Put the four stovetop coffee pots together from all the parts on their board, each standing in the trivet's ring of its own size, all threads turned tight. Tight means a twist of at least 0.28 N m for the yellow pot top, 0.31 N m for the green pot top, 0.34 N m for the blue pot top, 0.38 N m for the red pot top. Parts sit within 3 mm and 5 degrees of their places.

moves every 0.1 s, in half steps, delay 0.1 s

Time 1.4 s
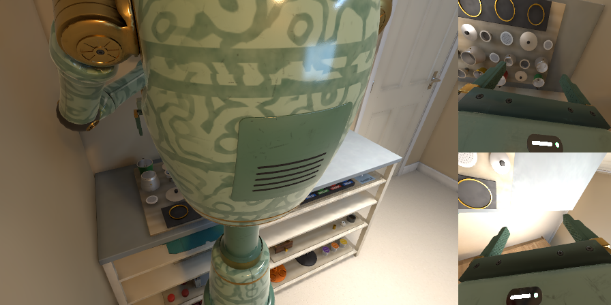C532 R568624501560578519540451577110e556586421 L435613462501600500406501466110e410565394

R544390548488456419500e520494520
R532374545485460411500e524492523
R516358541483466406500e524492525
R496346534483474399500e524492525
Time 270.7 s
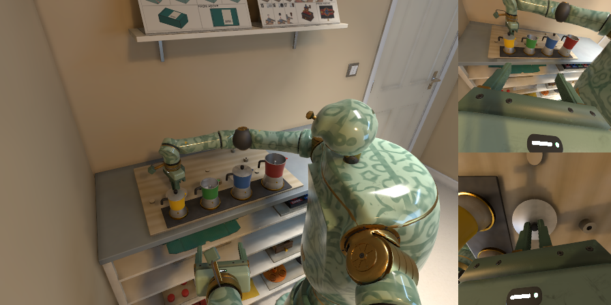C532 R444688464500600500438500579015e515629478 L496638354490531595599501510089e555636256

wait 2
R504472500
R511444502
R528422506
R548414507499500498500
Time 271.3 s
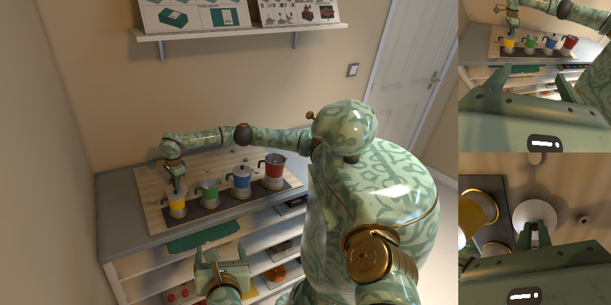C532 R446681464499600500438499579014e516626480 L496638354490531595599501510089e555636256

R564414510
R573420513
R583426515
R589432515
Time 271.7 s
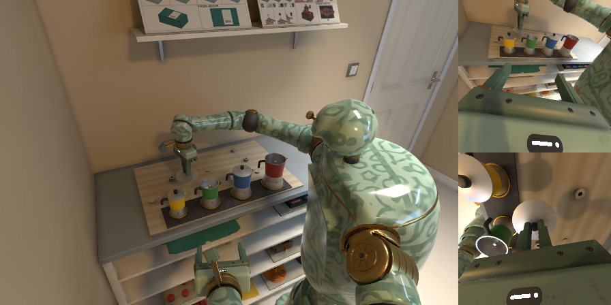C532 R457665466499600500438499579014e524617495 L496638354490531595600501510089e555636256

R596440515
R598446516
R601452517
R603458518
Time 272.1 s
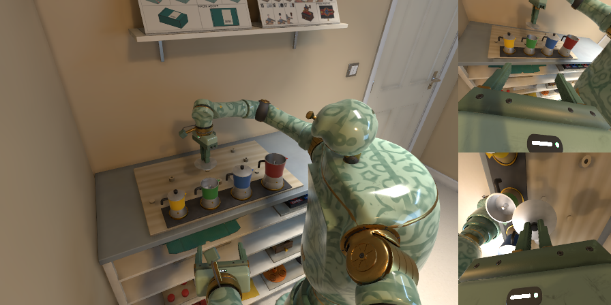C532 R480650470499600500438499579014e537612508 L496638354490531595600501510089e555636256

R605466518
R608476519
R608486519
R603494517
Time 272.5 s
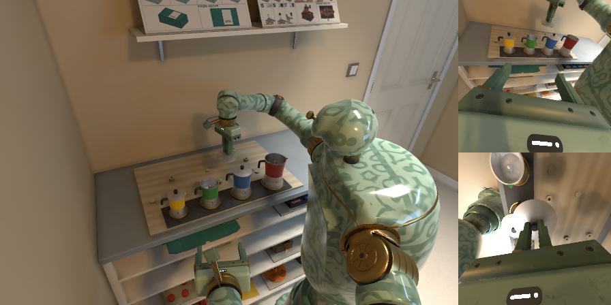C532 R499644474499600500438499579014e552610519 L496638354490531595600501510089e555636256

R584504513
R562510511
R532508505
R511502500
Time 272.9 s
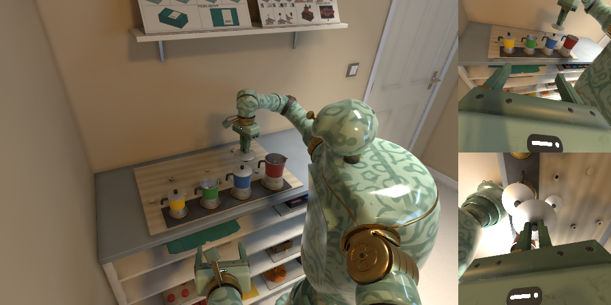C532 R518645477499600500438500579014e567613525 L496638354490531595600501510089e555636256

hold
hold
B499500499
B494503489
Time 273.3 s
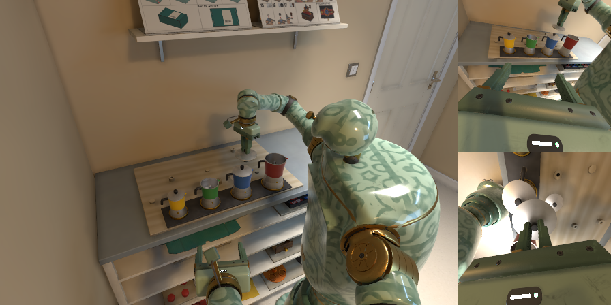C532 R519645477500600500438500579014e567613525 L496638354490531595599501510089e555636256

B486507472
B477512455
R506496500 B473514447
B474514449
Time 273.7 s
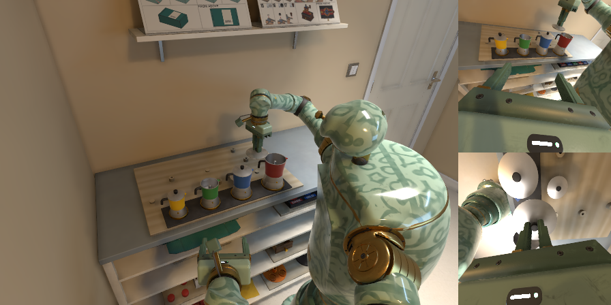C532 R534645481500600500446500584014e583613524 L500638361500531595600501500089e551636257

B480510461
B489505480
hold
hold
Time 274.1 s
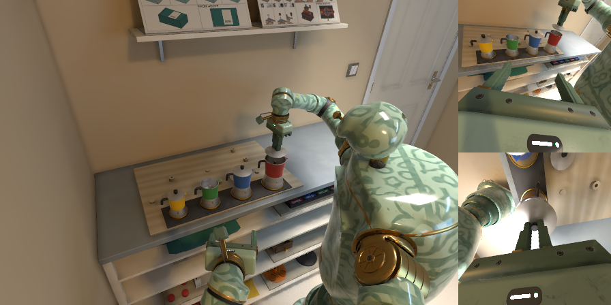C532 R551645483500600500455500589014e608613521 L505637366509531595600501491089e544636259

hold
hold
R507506497
R511514496
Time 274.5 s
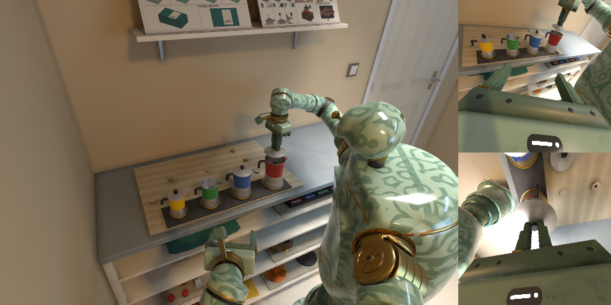C532 R550645483500600500454500589014e607613521 L505638366508531595600501491089e544636259

R511518496
R507518497
R506510498
hold
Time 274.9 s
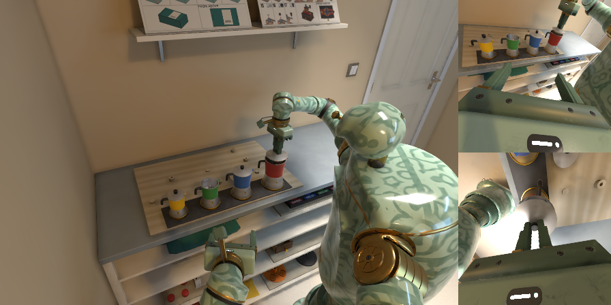C532 R552649482500600500454500589014e609615521 L505638366508531595600501491089e544636259

hold
R498510501
R494522500
R496522501
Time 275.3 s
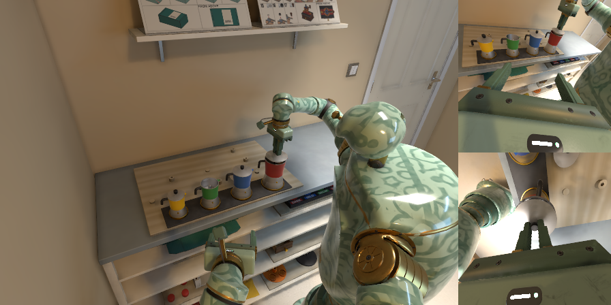C532 R552650482500600500454500589014e610615521 L505638366508531595600501491089e544636259

R498516501
R500508500
hold
hold
hold
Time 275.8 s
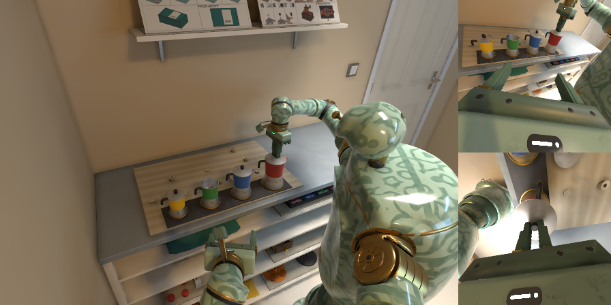C532 R551653482500600500454500589014e610616521 L505638366508531595600501491089e544636259

R502500499500500500522
hold
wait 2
R500498500
R500492500
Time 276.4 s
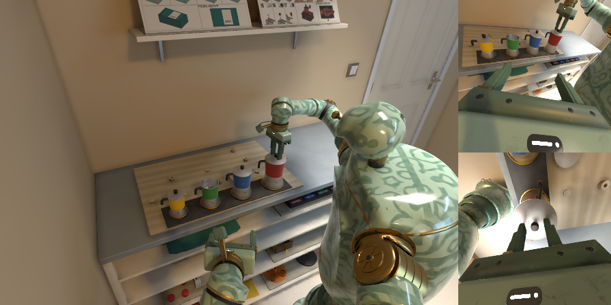C532 R551654482500600500454500589036e610616521 L505638366508531595600501491089e544636259

R500484500
R502480499
R502482499
R500488500
